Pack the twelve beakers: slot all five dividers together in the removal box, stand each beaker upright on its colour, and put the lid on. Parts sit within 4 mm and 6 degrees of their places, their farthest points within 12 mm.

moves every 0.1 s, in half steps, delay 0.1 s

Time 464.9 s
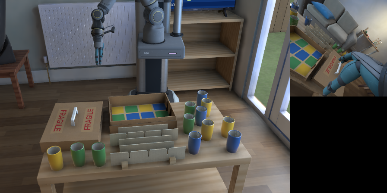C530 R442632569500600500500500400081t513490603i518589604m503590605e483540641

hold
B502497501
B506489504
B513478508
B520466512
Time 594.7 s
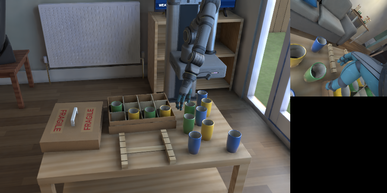C530 R546669515500600500441500419065t513500605i518578606m503578605e580571596

R526550485
R507532496
R502514499499500498500
hold
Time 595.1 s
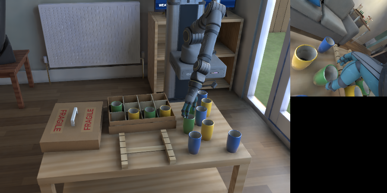C530 R551677513500600500441500419065t513500605i518578606m503578605e586578590

hold
hold
R500518500
R500538500t500503500i500498500m500497500
R500548500t500505500i500496500m500495500
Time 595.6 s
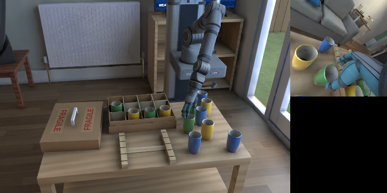C530 R551677513500600500441500419065t513500605i518578606m503578605e585578590

R500542500
R500526500t500505500i500496500m500495500
Rt500505500i500496500m500495500
R500504500i500496500m500495500
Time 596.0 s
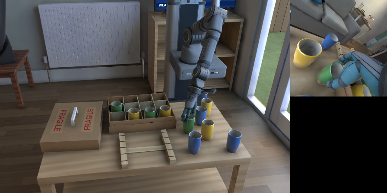C530 R552685513500600500441500419056t513505605i518574606m503573605e587583586

Rt500504500i500496500m500495500
Rt500499500i500496500m501500500
Rt500499500i500495500
Rt500501500i500500499m500499500
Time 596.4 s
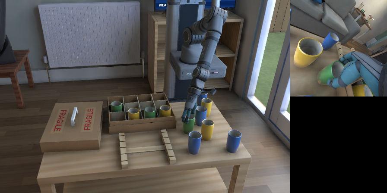C530 R552685512500600500441500419050t513507605i518570606m503569605e587583586

Rt500509500i500497500m500497500
Rt501516498i500494499m500495499
Rt501518498i500490499m500494499
hold
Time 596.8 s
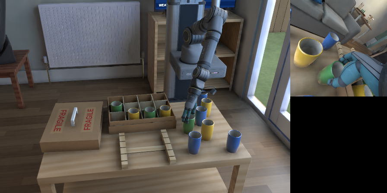C530 R552685513500600500441500419047t513509604i518569605m504569605e587583586

Rt500517498i499488499m500492499
R500494500
R500484500i499489499
R500464500
R500440500
R499412498
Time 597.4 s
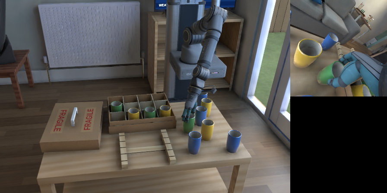C530 R552683513500600500441500419046t513509605i518568605m503568605e587582587

R500388500
R492374502
R479372506
R449394515
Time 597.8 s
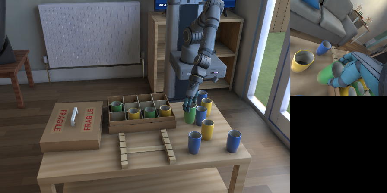C530 R552667513500600500441500419046t513509605i518568605m503568605e583572595

R416428525
R388464536
R377486544
R373496551
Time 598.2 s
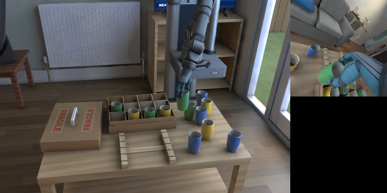C530 R540653516500600500441500419046t513509605i518568605m503568605e575565603

R376498556
R380500563
R382498569
R386498576
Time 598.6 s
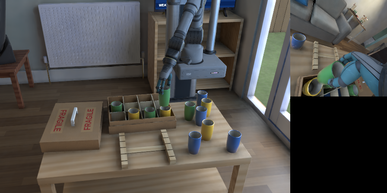C530 R519652525500600500441500419046t513509605i518568605m503568605e564564606

R391498582
R395500589
R399498594
R405500600
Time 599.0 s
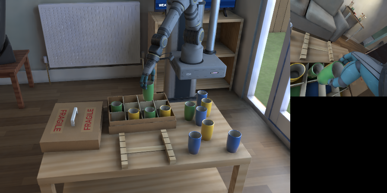C530 R503652536500600500441500419046t513509605i518568605m503568605e553562613

R409498604
R418516600
R432542586
R453566562
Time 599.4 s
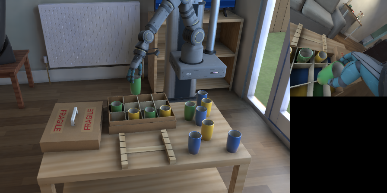C530 R485653554500600500441500419046t513509605i518568605m503568605e545562622

R473570536
R489556514
R497532504
hold
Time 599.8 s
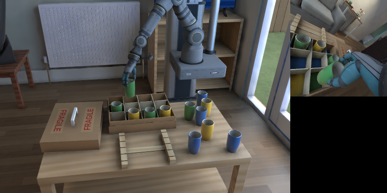C530 R479662562500600500441500419046t513509605i518568605m503568605e536566626

R502502499
hold
hold
R500512500
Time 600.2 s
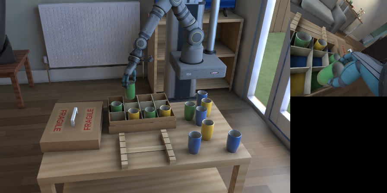C530 R479665562500600500441500419046t513509605i518568605m503568605e535567626

R500530500
R499558498
R501576497501500502500
R499578498
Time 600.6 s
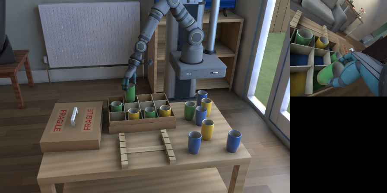C530 R479671562500600500441500419046t513509605i518568605m503568605e532569626

R502566499
R502548499
R502534499t501513499i499492500m501494499
R500520500t500504500i500497500m500498500
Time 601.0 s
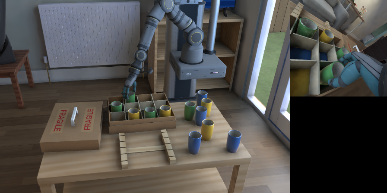C530 R479682562500600500441500419046t513509605i518568605m503568605e525576625

R500510500t500499500i500501500m500501500
Rt500499500i500501500
Rt500499500i500502500m500502500
Rt500498500i500502500m500503500
Rt500495500i500506500m500506500
Rt500493500i500508500m500508500
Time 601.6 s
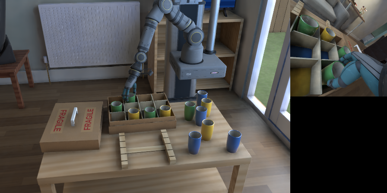C530 R479684562500600500441500419051t513507605i518571606m503571606e523577625

hold
Rt500497500
R499494498
R500474500
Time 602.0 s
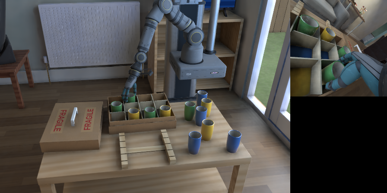C530 R479684562500600500441500419065t513500605i518578606m503578606e523577625

R504448496500498500500
R521420485
R542412468500496500500
R570428444500496500500
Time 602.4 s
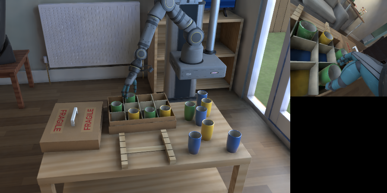C530 R479679562500600500441500419066t513500605i518578606m503578606e527573625

R592456429
R606480422500496500500
R613492423500496500500
R618498427500494500500
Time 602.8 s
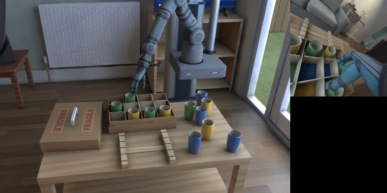C530 R493668551499600500443500418066t513500605i518578606m503579606e541566618

R621500430
R625500437500494500500
R629500441500494500500
R634500450
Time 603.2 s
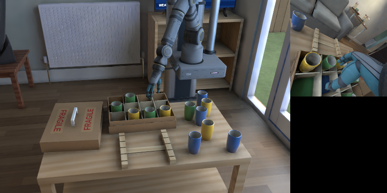C530 R510668541499600500445500417066t513500605i518578606m503579606e554564609

R635498456500494500500
R637498464500494500500
R638500471500494500500
R639500474500494500500
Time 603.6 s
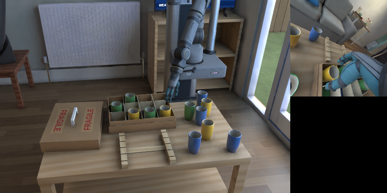C530 R535668533500600500448500415066t513500605i518578606m503579606e573564604

R639504481500494500500
R634516486500494500500
R618534490500494500500
R584550493
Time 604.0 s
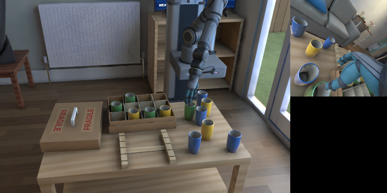C530 R558669530500600500450500413066t513500605i518578606m503579606e593568605

R546552497
R518538500
hold
hold
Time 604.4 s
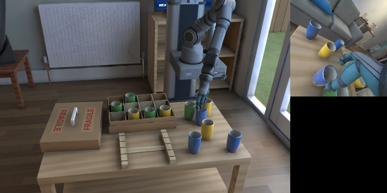C530 R569677529499600500452500413066t513500605i518578606m503579606e600573603

hold
R500518500
R500538500t500502500i500499500m500498500
R500548500t500504500i500496500m500495500
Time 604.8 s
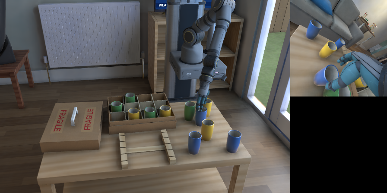C530 R569678529500600500452500412066t513500605i518578606m503579606e600573603

R499542498t500504500
R500526500t500504500i500496500m500495500
Rt500504500i500496500m500495500
Rt500504500i500496500m500495500
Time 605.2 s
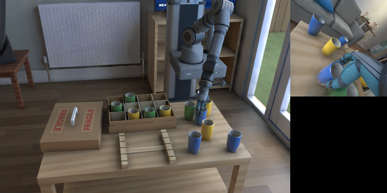C530 R569685529499600500452500412058t513504605i518574606m503574606e597576598

Rt500504500i500496500m500495500
Rt500504500i500496500m500495500
Rt500499500i500496500m500499500
Ri500496500
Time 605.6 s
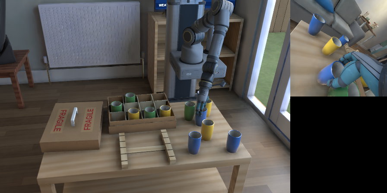C530 R569685529500600500452500412050t513507605i518570606m503569606e596576597

Rt500503500i500499500m500498499
Rt500512499i500496499m500496499
Rt501518499i500493499m500494499
Rt501518498i500491499
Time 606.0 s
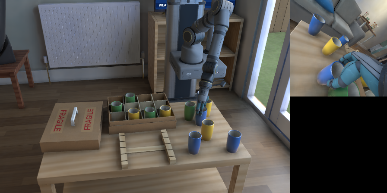C530 R569685529500600500452500412049t513507605i518568606m503568605e596576597

Rt501518498i499489499m500492499
R499494498
R500484500
R500466500
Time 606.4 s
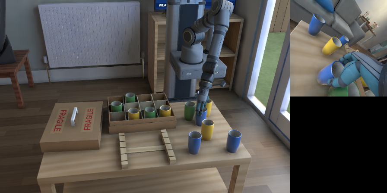C530 R569685529500600500452500412047t513509605i518568605m503568606e596576597

R500444500
R500418500
R500394500500502500500
R494378501500504500500
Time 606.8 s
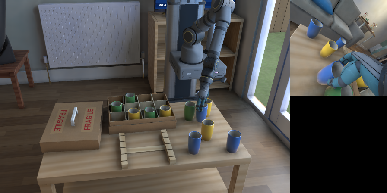C530 R569677529500600500452500412047t513508605i517568605m503568606e600573603

R484374504500506500500
R458390510500506500500
R424416518500506500500
R395448526500506500500
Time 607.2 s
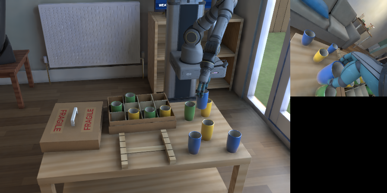C530 R568660529500600500450500413047t513508605i517568605m503568606e605570615

R379474530500506500500
R372490531500506500500t499517498
R370498532
R370498532500504500500
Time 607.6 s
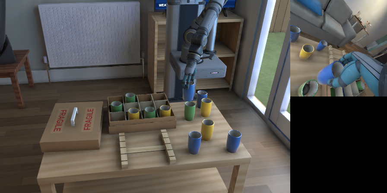C530 R549651534500600500447500415047t513508605i517568605m503568606e593563616

R370498532500504500500e417486491
R370498532501506502500e424492487
R370500532501506502500e429498484
R372506531500506500500e429504480
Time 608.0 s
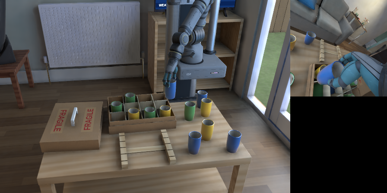C530 R527651539500600500445500417047t512508605i517568605m503568606e579560614

R375518532500506500500e430512473
R395532526e437516469
R425544520500504500500e447518471
R459540512
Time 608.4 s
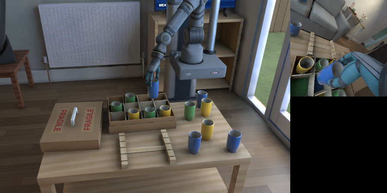C530 R507653544500600500442501418047t512508605i517568605m503568606e567562610

R483526506
hold
hold
hold
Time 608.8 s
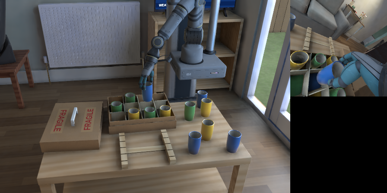C530 R502659546501600500441501419047t512508605i517568605m503568606e562563607

hold
R499518498
R499542498
R499570498501500502500
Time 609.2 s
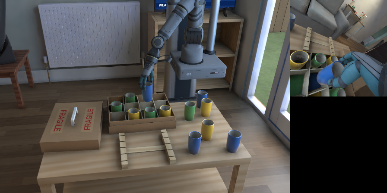C530 R502659546500600500442500419047t512508605i517568605m503568606e562563607

R500588500e459530463
R500594500e479542441
R500592500501500502500
R497574499
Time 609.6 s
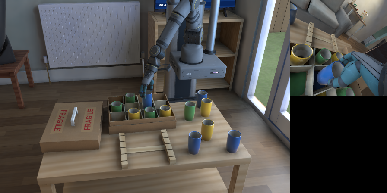C530 R502673546500600501442501419047t512508605i517568605m503568606e556568601

R497554499t501517498i500490499m501493498
R497532499t500508499i500495499m501496499
R499518498t500499500i499500500m499500500
Ri500501500m500501500
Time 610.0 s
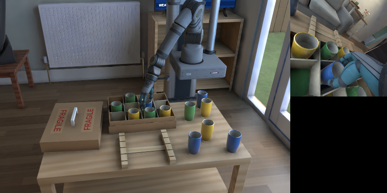C530 R501683545500600501441501419047t512508605i518568605m503568606e557575592

Rt500499500i500502500m500502500
Rt500499500i500503500m500503500
Rt500498500i500504500m500504500
R500500500t500492500i500508500m500509500
Rt501494500i500507500
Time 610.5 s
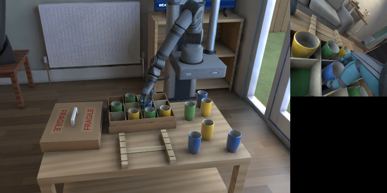C530 R501685545499600501441500419053t512505604i517571605m503571605e558576591

Rt501497500m501505500
hold
R500486500
R499468498
